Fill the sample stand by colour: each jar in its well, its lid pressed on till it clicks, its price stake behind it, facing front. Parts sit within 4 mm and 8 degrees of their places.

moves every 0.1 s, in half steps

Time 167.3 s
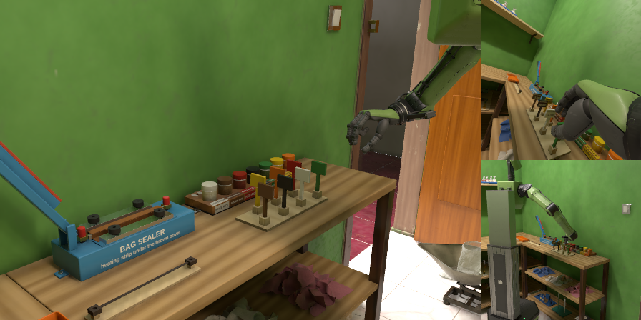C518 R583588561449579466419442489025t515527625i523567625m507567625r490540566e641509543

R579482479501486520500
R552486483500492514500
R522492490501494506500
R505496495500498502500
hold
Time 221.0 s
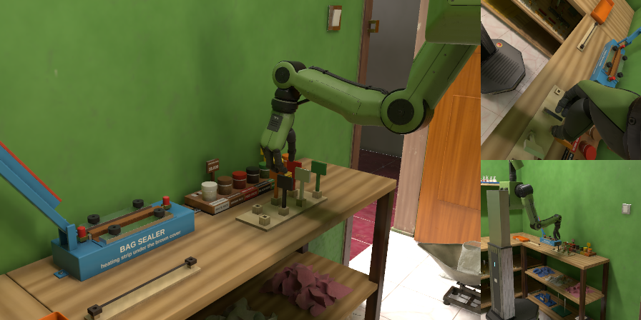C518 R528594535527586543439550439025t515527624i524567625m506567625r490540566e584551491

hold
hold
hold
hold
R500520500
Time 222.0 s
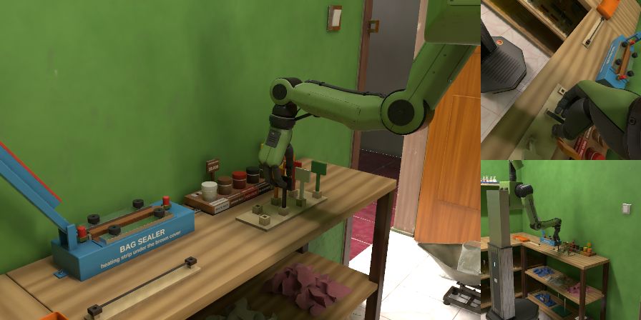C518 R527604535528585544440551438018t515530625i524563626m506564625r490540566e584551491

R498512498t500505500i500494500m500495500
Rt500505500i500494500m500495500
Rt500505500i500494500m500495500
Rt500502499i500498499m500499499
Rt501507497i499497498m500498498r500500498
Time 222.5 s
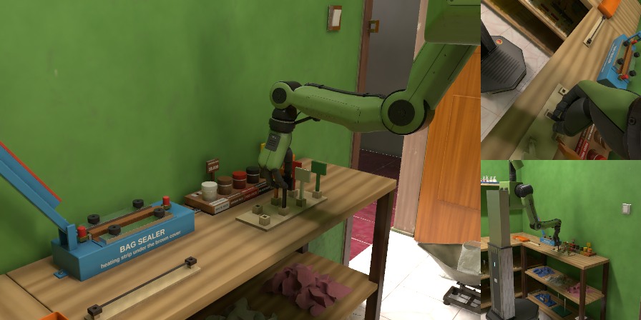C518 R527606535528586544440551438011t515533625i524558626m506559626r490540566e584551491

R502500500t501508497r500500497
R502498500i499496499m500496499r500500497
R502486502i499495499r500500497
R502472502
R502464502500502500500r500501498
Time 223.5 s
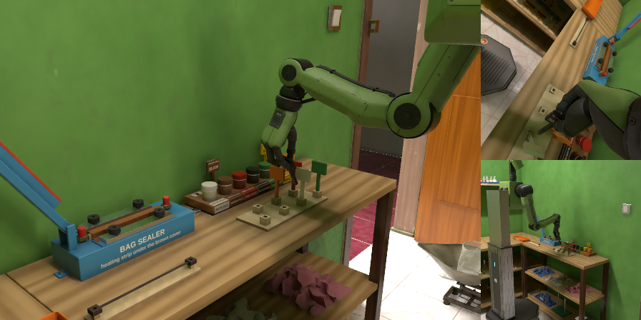C518 R528590535524586545428547449005t515537623i524556625m507557625r490542559e588552488

R497436518508528522500
R484436532507528519500
R461450552505526515500
R440470565504522511500
R428498565502520511500
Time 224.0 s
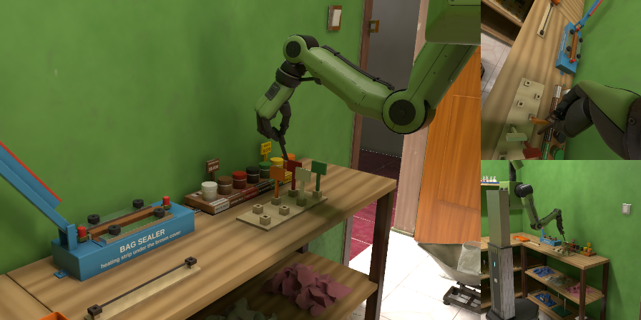C518 R521577545522587545412537471005t515537623i524556625m507557625r490542559e584550495

R425518556500520510500
R441526536497518508500
R460524518495514505500
R481516505
R494506499
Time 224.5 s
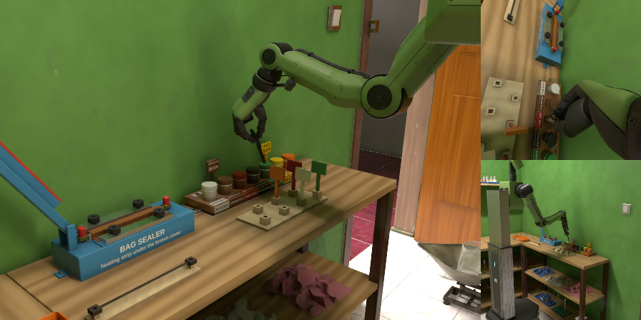C518 R508582554523589539407532483005t515537623i524556625m507557625r490542559e576544502

R500502498500500500500
R500500498
R500500498
R500508498e500510498
R500526498e500526500
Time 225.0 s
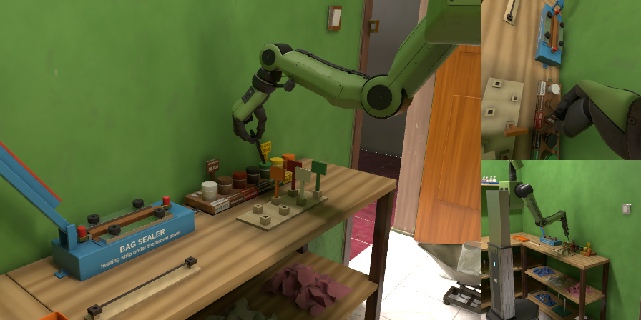C518 R508582554523589539407531483005t515537623i524556625m507557625r490542559e576545502

R500542500e500540500
R500550500e500544500
R500550502t499503500e502544500
R500548500e500544500
R500544500e500544500
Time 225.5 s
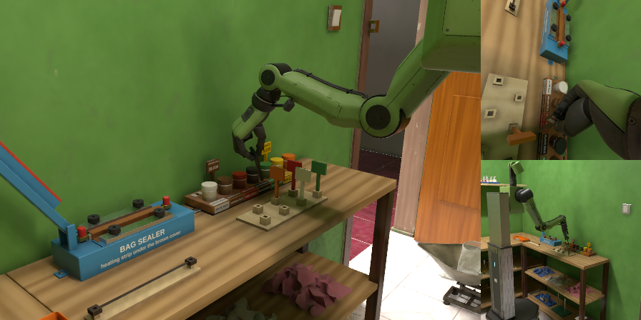C518 R508595554523589539407532483005t515536624i523556625m507557625r490542559e576556502

R500540498t500505499m500497499e500542500
R500532500e498540500
R498518500e498530502
hold
hold
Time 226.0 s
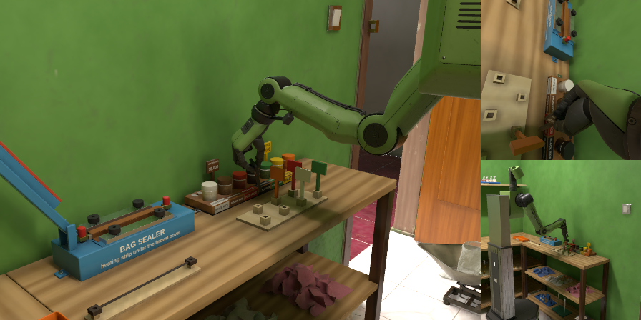C518 R507602554523589539407531483005t515537624i523556625m507557625r490542559e576565502

hold
hold
R503494507500508502500
R505486515499516506500t501509498i499495499m499495498
R510476524497526508500t501510496i499495498r500501499
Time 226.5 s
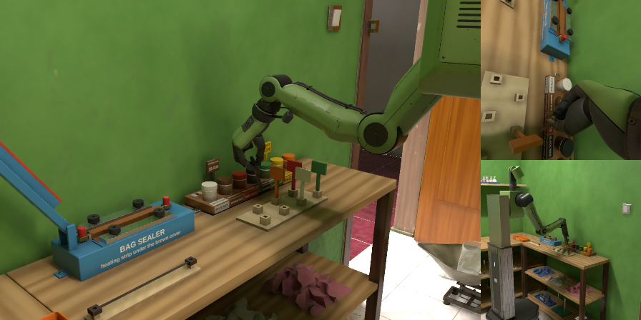C518 R508600555523590538405530488004t515537624i523556625m507557625r490542559e577565503

R513468529495534507500t501511496i499494498m499494497r500501498
R513460533494536509500i499494498
R513460533494536509500r500500498
R506464536496536511500
R500472536496536513500
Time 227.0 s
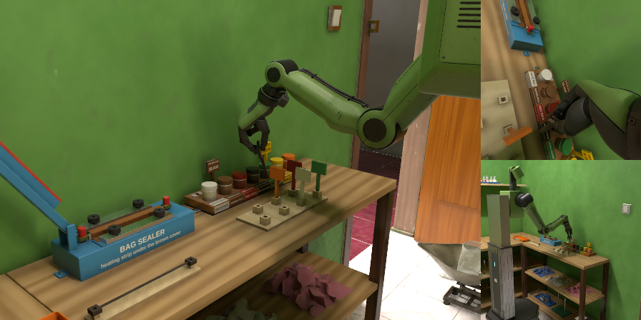C518 R511591563525593525404521518004t515537624i524555625m506556625r490543556e578563509

R493480539495536515500
R487486542495536515500
R484492544493534515500
R487496540493534515500
R492498535497532520500
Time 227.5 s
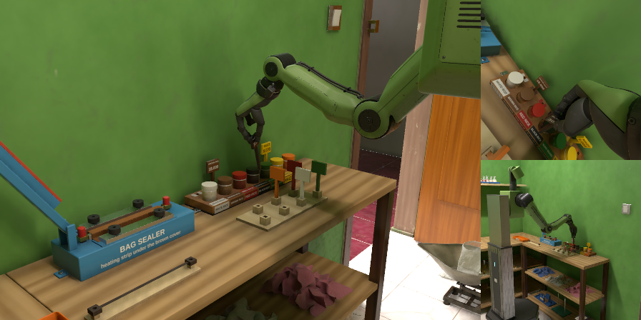C518 R507588573518597513412510547004t515537624i524555625m506556625r490543556e577559516

R495500532500530524500
R498504526501528527500
R498508526501528527500
R497520530496528522500
R495528532489528514500
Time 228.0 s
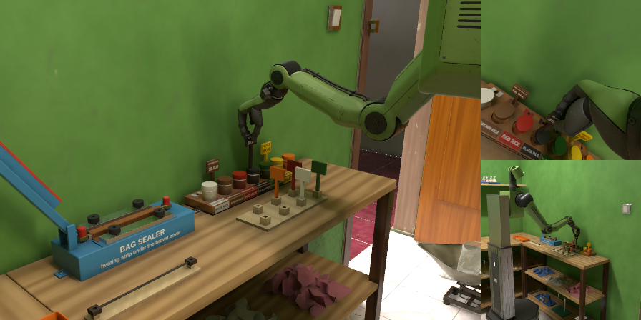C518 R506590581499600509428493569004t515537624i524555625m506556625r490543556e581560518

R494526525487522506500
R497530516486516500500
R498520510
hold
hold
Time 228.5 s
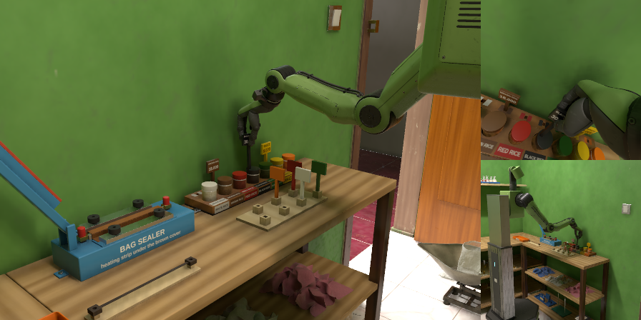C518 R504594585497600501437497578003t514537624i524555625m506556624r490543556e579557521

hold
R502494498
R503484496502498500500
R507476495511496506500
R509476493518494513500
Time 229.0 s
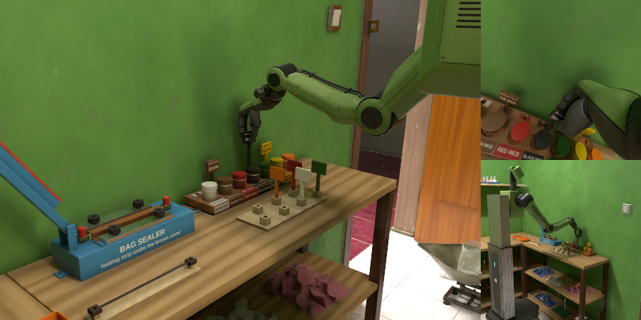C518 R505591585495600504436494577003t514537624i524555625m506556624r490543556e581559520

R505482497523492518500
R500492502527490521500
R495510507527490521500
R492522511525492521500
R494532511518492513500t501510497i499493497m500495498
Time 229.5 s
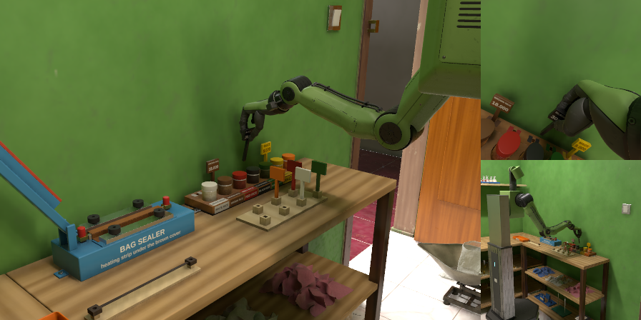C518 R504590586477594525434466567003t514537624i524555625m506556624r490543556e590566515

R494534509511494504500
R495524507
hold
R500500500
hold
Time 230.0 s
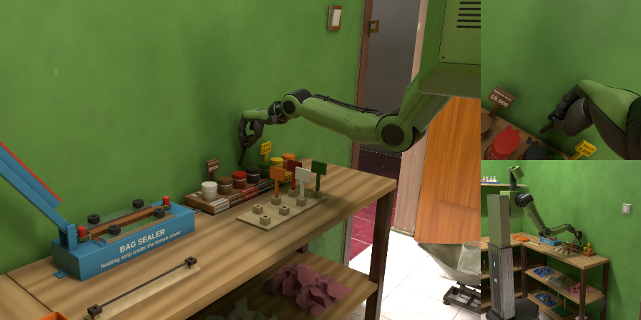C518 R503595588474592529433461563004t514537624i524554625m506556625r490543556e590566514

hold
R500506500498500498500t502512497i499495499m500496499
R500512502495500493500
R498512502493500491500
R497508504493500491500
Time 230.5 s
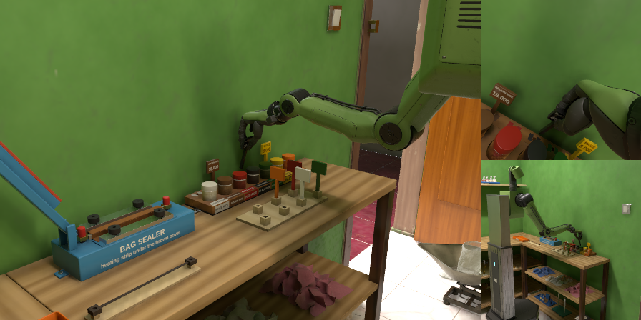C518 R503597588478594527432465564004t514537625i524555626m507557625r490543556e589565515

R498514502493500493500t502511496i498493497m499494497
R498516502495500495500
R500512500
hold
R502500500500500500500
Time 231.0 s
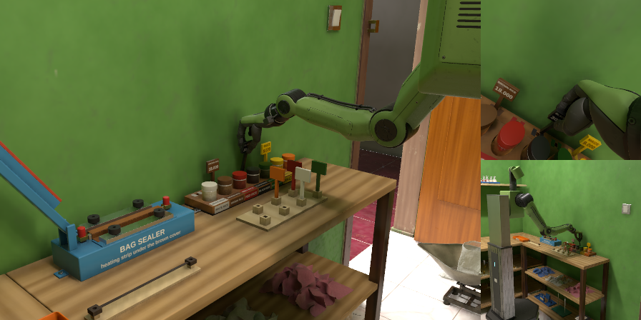C518 R503600588482595524431470566003t514537624i524554625m506556625r490543556e587564516

hold
R500500500
hold
R500502500
R500506500
R500510500
R498512500502500502500
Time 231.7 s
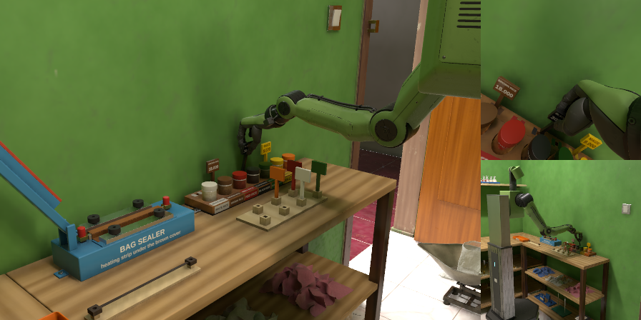C518 R503601589482595524431470566003t514537624i524554625m506556625r490543556e587564516

R498512500
R500512498
R500510500m500496499
R500510500
R498508502
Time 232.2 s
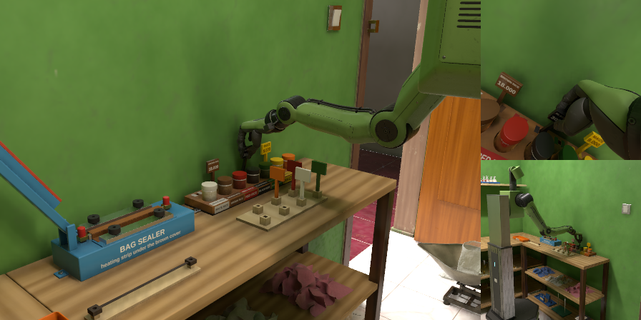C518 R503604589481595524431469566003t514537624i524554625m506556625r490543556e587564516

R498506502
R498508500500500500500
R498510502
R497512504500500500500
R497512504504498503500t503511497m500495498
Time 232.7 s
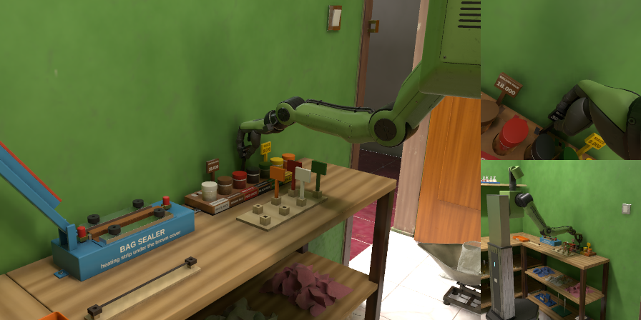C518 R502604589480595525431468565003t514537624i524555625m506557626r490543556e586563516

R500502500500500500500
hold
hold
hold
hold
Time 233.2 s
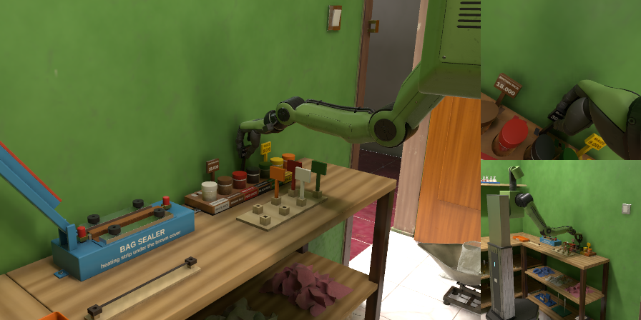C518 R502604589480595525431468565003t515537624i524555625m507557626r490543556e586564516

hold
R502492500
R502478498
R502468498500500498500
R502466498498502498500
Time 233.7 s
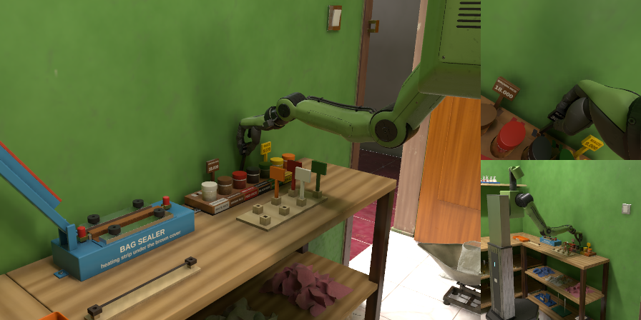C518 R503601589480595525431469565004t515537625i524555625m506556626r490543556e587564516

R502468498
R500472498
R500484498
hold
hold
